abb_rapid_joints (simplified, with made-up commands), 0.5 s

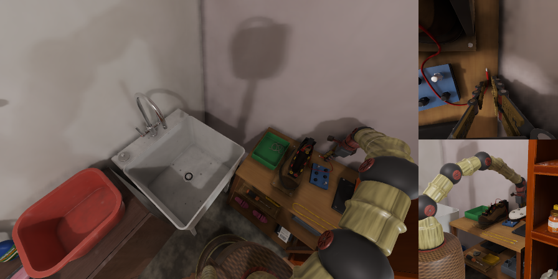R joints 4 50 17 54 1 49 84, 843 -54 22, 15 0 -99, 99 3 15, 17. Torso joints 160. Base. Head 39 54. Camera 36 236 842, 46 37 -81, 62 -78 0
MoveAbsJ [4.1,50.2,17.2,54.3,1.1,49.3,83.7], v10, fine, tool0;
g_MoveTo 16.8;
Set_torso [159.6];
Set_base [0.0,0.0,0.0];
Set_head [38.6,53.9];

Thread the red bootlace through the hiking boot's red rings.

MoveAbsJ [4.1,50.1,17.5,54.5,1.3,48.5,83.6], v10, fine, tool0;
g_MoveTo 0.0;
Set_base [0.1,0.0,0.0];
Set_head [38.5,53.9];
